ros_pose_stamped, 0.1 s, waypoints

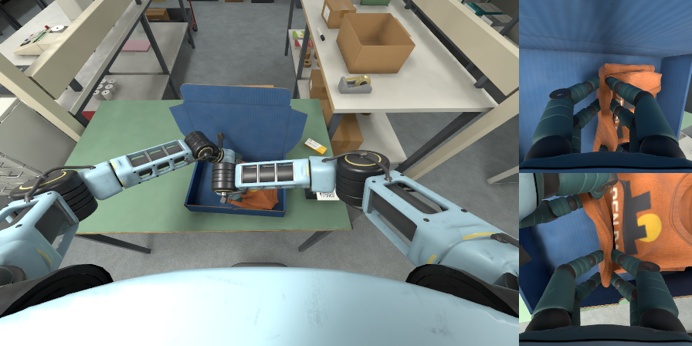R 400 99 66, 25 5 -97, -30 -95 -13, 4, tips 18 -8 131, 19 12 132, -19 9 132, -19 -10 130. L 512 92 67, 26 -36 -90, -7 -93 36, 2, tips 19 7 131, 19 -12 131, -19 -9 131, -19 9 132. Base. Head 0 60. Camera 121 2 698, 50 0 -87, 0 -100 0
right_pose: {position: {x: 0.4004, y: 0.0992, z: 0.0663}, orientation: {x: -0.979, y: 0.159, z: -0.123, w: 0.046}}
right_gripper: {position: 0.0039}
right_thumb: {thumb_x: 0.0181, thumb_y: -0.0077, thumb_z: 0.1308}
right_index: {index_x: 0.0186, index_y: 0.0123, index_z: 0.1323}
right_middle: {middle_x: -0.0186, middle_y: 0.0094, middle_z: 0.1315}
right_ring: {ring_x: -0.0186, ring_y: -0.0101, ring_z: 0.1301}
left_pose: {position: {x: 0.5116, y: 0.0920, z: 0.0666}, orientation: {x: 0.974, y: -0.011, z: 0.134, w: 0.184}}
left_gripper: {position: 0.0021}
left_thumb: {thumb_x: 0.0187, thumb_y: 0.0065, thumb_z: 0.1312}
left_index: {index_x: 0.0186, index_y: -0.0118, index_z: 0.1309}
left_middle: {middle_x: -0.0186, middle_y: -0.0094, middle_z: 0.1313}
left_ring: {ring_x: -0.0186, ring_y: 0.0094, ring_z: 0.1316}
base: {forward: 0.0000, left: 0.0000, turn_left: 0.000}
head: {pan: 0.000, tilt: 1.050}

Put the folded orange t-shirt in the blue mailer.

right_pose: {position: {x: 0.4017, y: 0.1165, z: 0.0509}, orientation: {x: -0.978, y: 0.163, z: -0.125, w: 0.047}}
right_gripper: {position: 0.0000}
right_thumb: {thumb_x: 0.0191, thumb_y: 0.0160, thumb_z: 0.1167}
right_index: {index_x: 0.0186, index_y: -0.0251, index_z: 0.1069}
right_middle: {middle_x: -0.0186, middle_y: -0.0255, middle_z: 0.1075}
right_ring: {ring_x: -0.0186, ring_y: 0.0209, ring_z: 0.1097}
left_pose: {position: {x: 0.5132, y: 0.1086, z: 0.0509}, orientation: {x: 0.973, y: -0.009, z: 0.136, w: 0.185}}
left_gripper: {position: 0.0000}
left_thumb: {thumb_x: 0.0185, thumb_y: -0.0182, thumb_z: 0.1163}
left_index: {index_x: 0.0186, index_y: 0.0233, index_z: 0.1082}
left_middle: {middle_x: -0.0186, middle_y: 0.0264, middle_z: 0.1062}
left_ring: {ring_x: -0.0186, ring_y: -0.0250, ring_z: 0.1074}
base: {forward: -0.0001, left: -0.0001, turn_left: 0.000}
head: {pan: -0.002, tilt: 1.049}
